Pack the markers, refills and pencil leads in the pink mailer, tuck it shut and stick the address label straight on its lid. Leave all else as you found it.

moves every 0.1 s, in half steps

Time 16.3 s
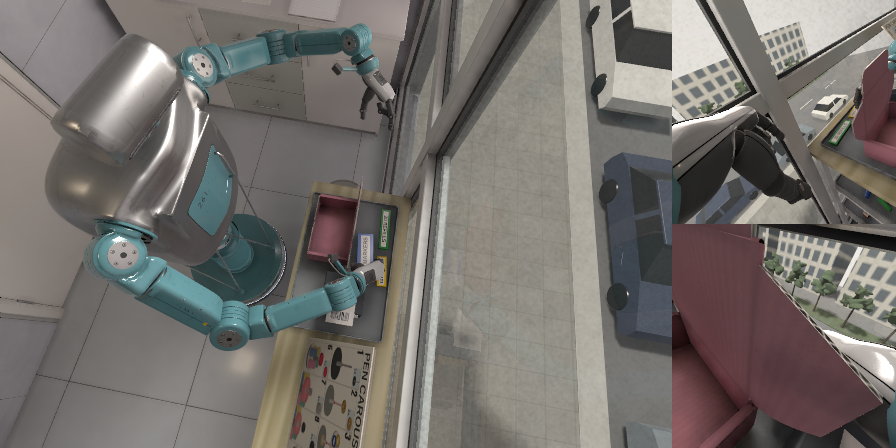C569 R526760317492589544598500519030t515516624i515577625m506544566e438725269 L533716414498592460418521553052t516499624i515407625m506457574e454707472

R510456502m500500497
R513450505503502501500
R514446507504502500500
R514446507m500501499
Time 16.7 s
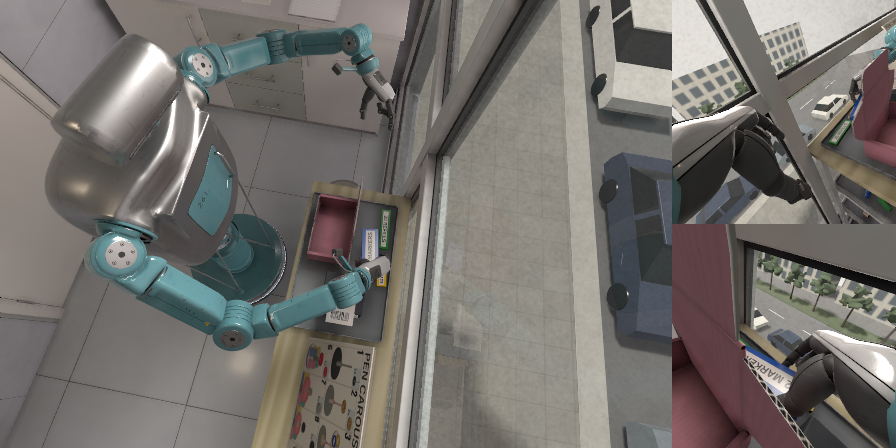C569 R529749318492589546598499518030t515516624i515577625m506544563e441721269 L533716414498592460418521553052t516499624i515407625m506457574e454707472

R513450505502500499500
R509466505
hold
R500498500
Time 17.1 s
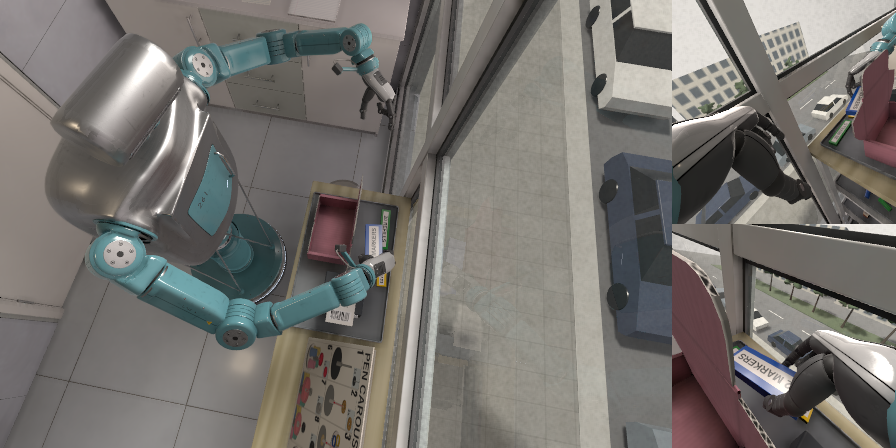C569 R530743319492588546598499518030t515516624i515577625m506545563e444718269 L533716414498592460418521553052t516499624i515407625m506457574e454707472

hold
hold
R497488488502502499500
R495472474
R494462466502502499500
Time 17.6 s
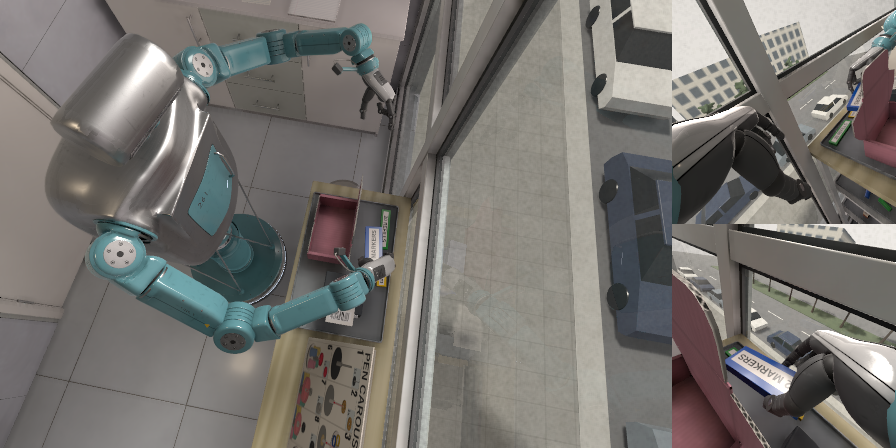C569 R530739316493588547598499517030t515516624i515577625m506545563e443718267 L533716414498592460418521553052t516499624i515407625m506457574e454707472

R493458464502504499500
R491450454502504499500
R486436443502504499500
R480426434504506498500
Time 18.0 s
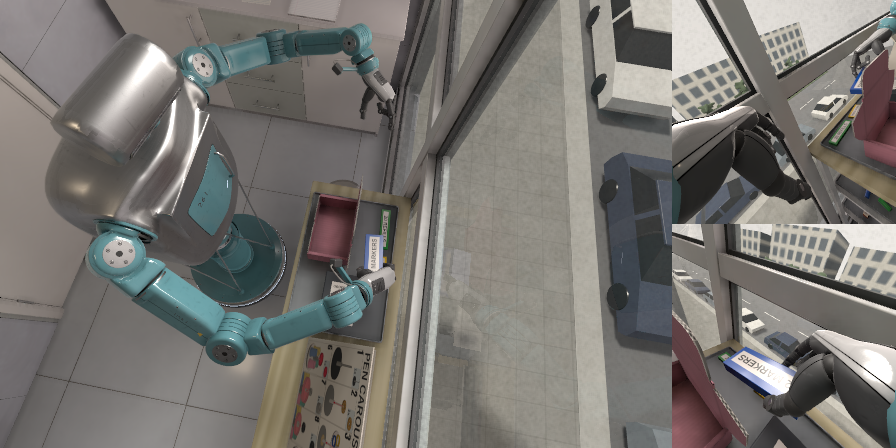C569 R527727305495587548599497514030t515516624i515577625m506545563e441714261 L533716414498592460418521553052t516499624i515407625m506457574e454707472

R474422431504506498500
R468422431502506499500
R459424435502506499500
R444432446501504502500
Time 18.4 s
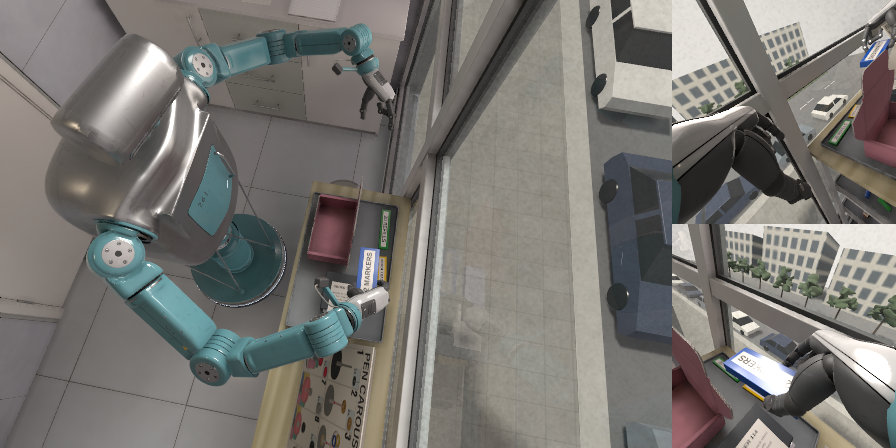C569 R520711291499587550600496509030t515516624i515577625m506545563e437709251 L533716414498592460418521553052t516499624i515407625m506457574e454707472

R427440458499504503500e455478447
R415460480498504501500
R411484506496502502500
R416512537494502502500
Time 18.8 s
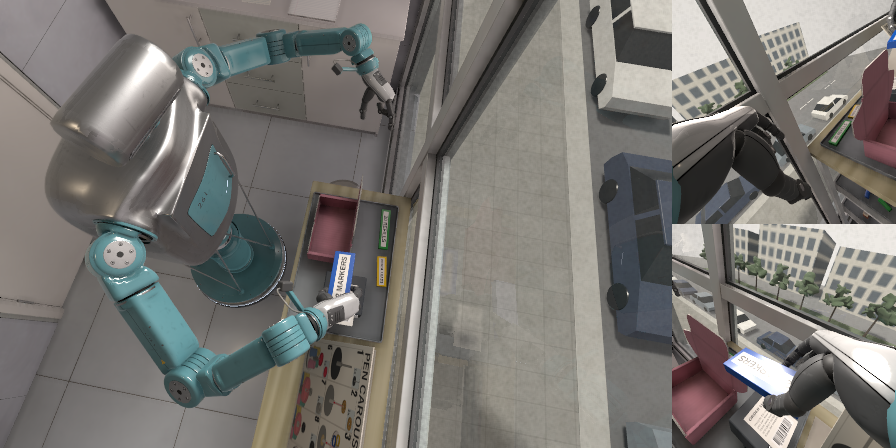C569 R502704288500588548600497506030t515516624i515577625m506545563e426707241 L533716414498592460418521553052t516499624i515407625m506457574e454707472

R428534560492502501500
R444550577490502502500
R462558584491502504500
R480562589491502504500
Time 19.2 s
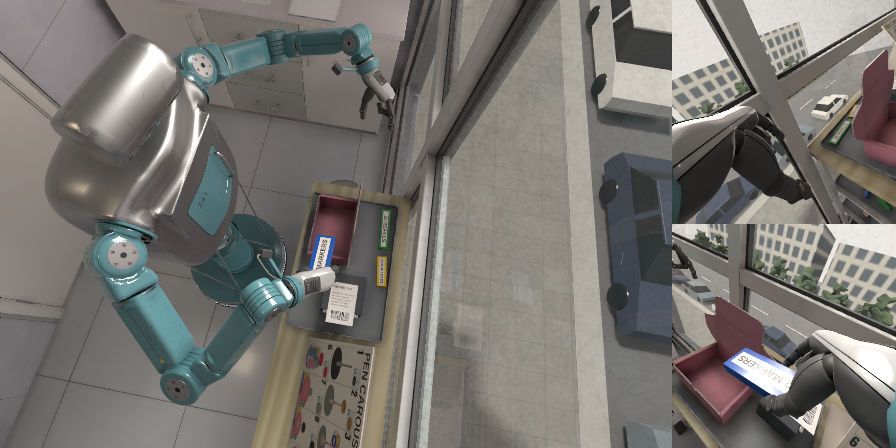C569 R491715304499591541600499504030t515516624i515577625m506545563e421712242 L533716414498592460418521553052t516499624i515407625m506457574e454707472

R493564590490504502500
R503566588491504500500
R513566586491506500500
R518566582492506501500
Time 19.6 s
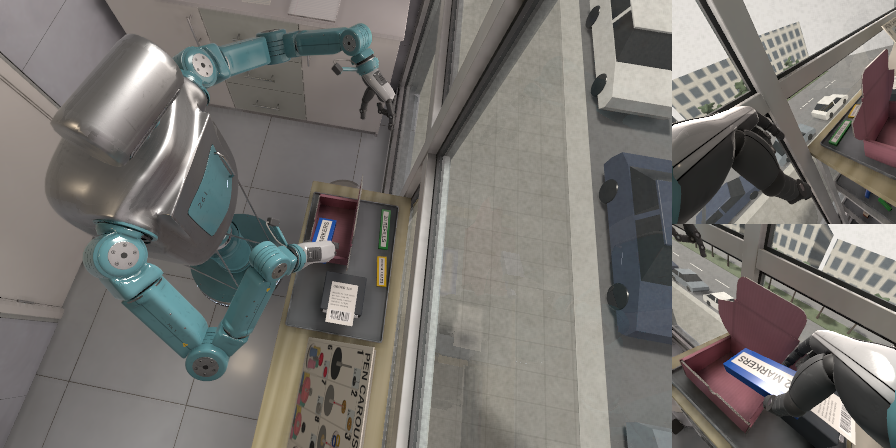C569 R493730323500594535600500501030t515516624i515577625m506545563e429720253 L533716414498592460418521553052t516499624i515407625m506457574e454707472

R524566579492506501500
R523564568492504501500
R522558556493504499500
R517552539496504500500
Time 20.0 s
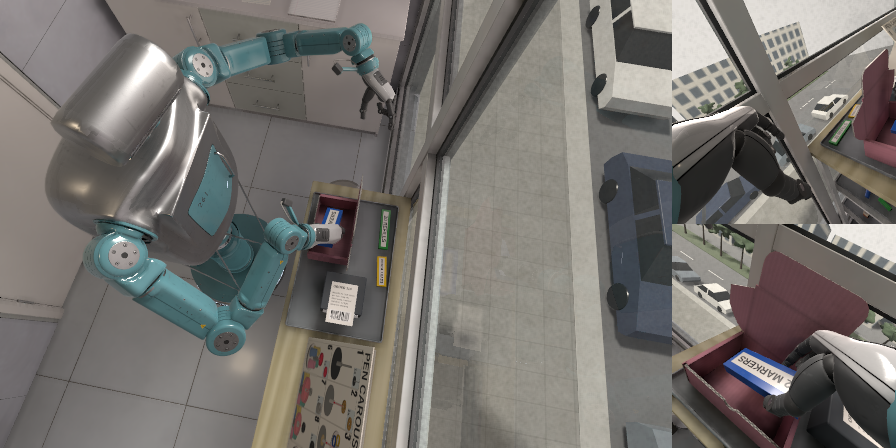C569 R497743336501596530600500497030t515516624i515577625m506545563e434727266 L533716414498592460418521553052t516499624i515407625m506457574e454707472

R511548526
R506540513
R502528504499500498500
R500516500
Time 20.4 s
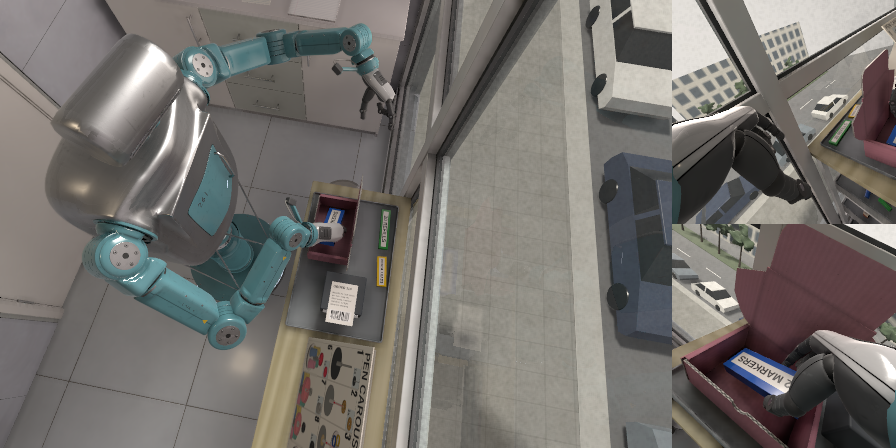C569 R498750339501596529600500497030t515516624i515577625m506545563e433730270 L533716414498592460418521553052t516499624i515407625m506457574e454707472

hold
hold
hold
R503504503500506500500
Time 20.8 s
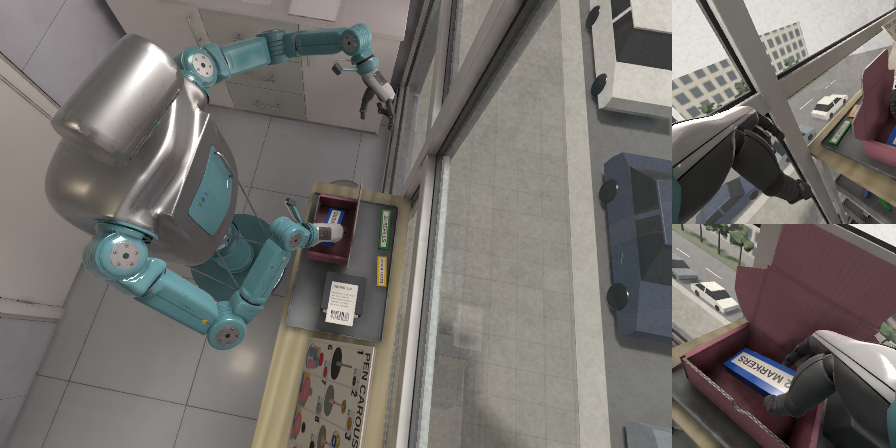C569 R499751339501596529600500496030t515516624i515577625m506545563e433730269 L533716414498592460418521553052t516499624i515407625m506457574e454707472

R508510508500510500500
R508522508500512500500
R505530502500512500500
R502534495
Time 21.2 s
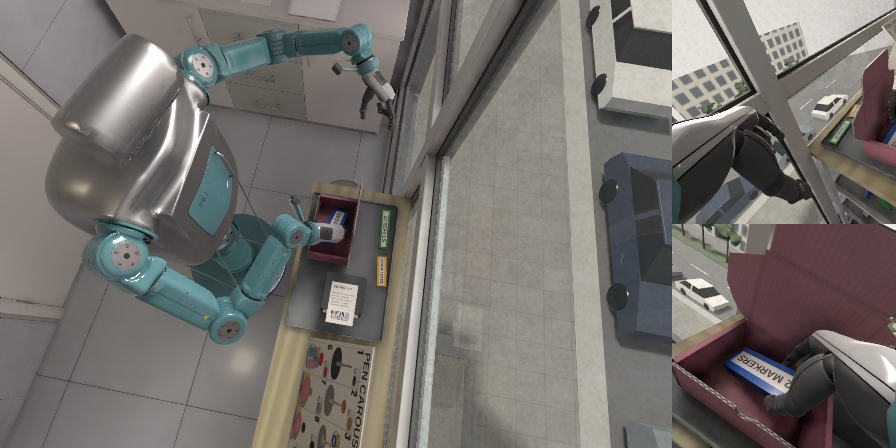C569 R500755340503596528599500488030t515516624i515577625m506545563e432732273 L533716414498592460418521553052t516499624i515407625m506457574e454707472

R500536489
R499534487
R499530492t502509499i501491499
R500520496t500503500i500497500
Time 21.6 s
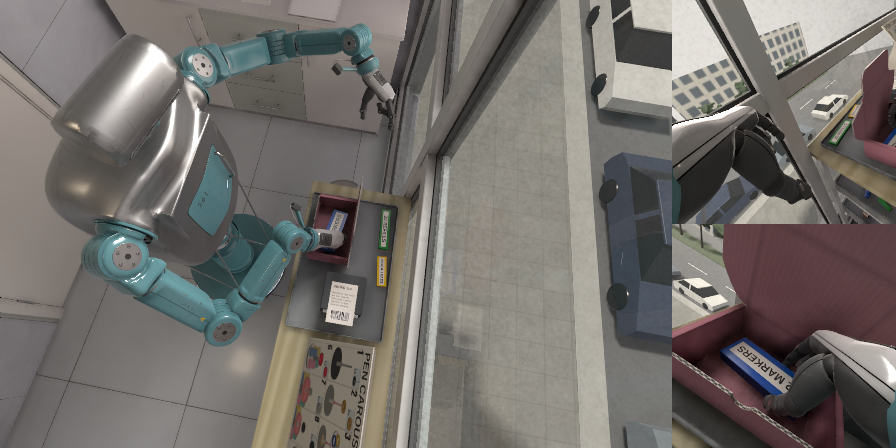C569 R500763338503596529599500488030t515516624i515577625m506545563e429734271 L533716414498592460418521553052t516499624i515407625m506457574e454707472

R501510497t500499500i500501500
R499506498t499499500i500501500
R499506498t500498500i500502500
Rt500498500i500502500
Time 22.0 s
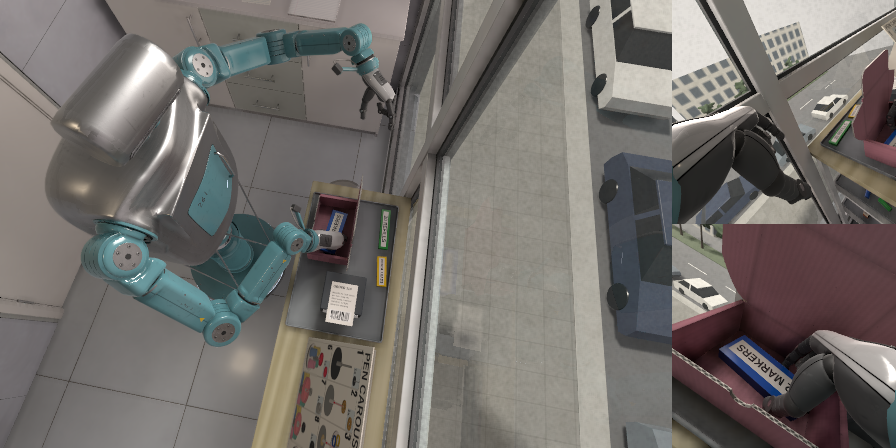C569 R500764337504596528599500488033t515514624i515580625m506545563e428735271 L533716414498592460418521553052t516499624i515407625m506457574e454707472

Rt500495500i500504500m500500502
Rt500496500m500499506
hold
R500496500i500501500m500500506 L501502497t500496500i500502500
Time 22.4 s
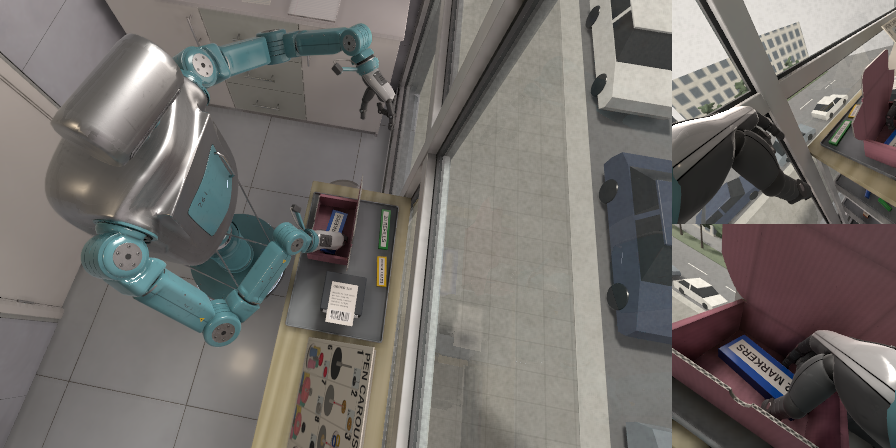C569 R500764337504596528599500488038t515510624i515583625m506544568e428735271 L533716414498592460418521553052t516499624i515407625m506457574e454707472

R500482500i500501500m500500506 L502506490498500501500t500490500i500508500
R499464498500498500500e514486492 L505514481497500503500t500487500i500512500
R494452496499494498500e515480485 L507520471496498506500t500487500i500511500
R492444492499492498500m500500501 L509526461494498507500t500497500i500502500
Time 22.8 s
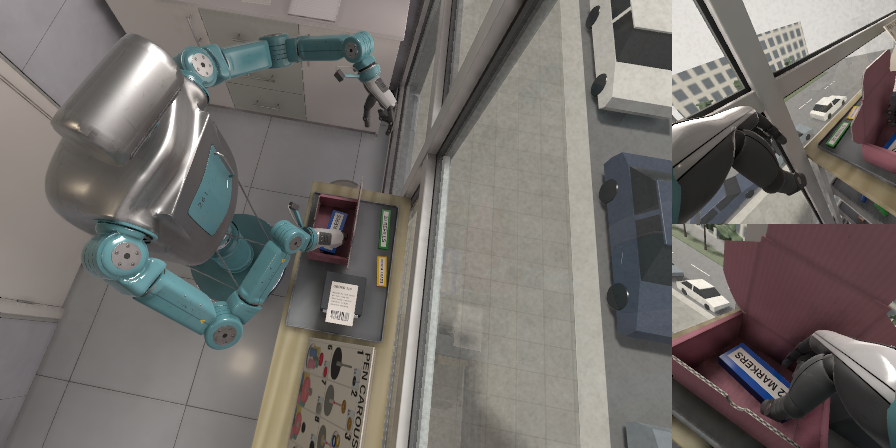C569 R499756337504596528600499490039t515509624i515584625m506544574e430732270 L534720409495591458417519552032t515485624i515420626m506457574e456709470

R486436489501490497500 L512534447491498508500t500488499i500512499m500500498
R482430484500486496500t500498500i500503500 L517544434490496511500t500498500i500504500m500500501
R478424475499480494500t500492500i500508500 L519552424489496514500t500499500i500503500m500500501
R473416464499476494500t500492500i500508500 L519556418487496515500i500498500m500500501
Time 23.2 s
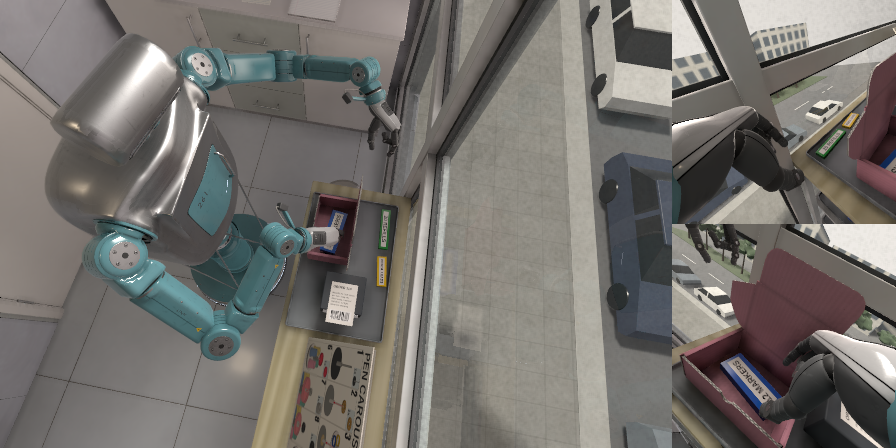C569 R495741332504596529600495502046t515505624i515589625m506543574e431727263 L537730395488586451414516549026t515482624i515424625m506457574e460714461

R468416453501474493500 L520558415487496516500
R470422441500470491500 L520558415487496516500
R481434427502466488500 L521558417487496516500
R493444418501466487500t500499500 L520560420487496516500
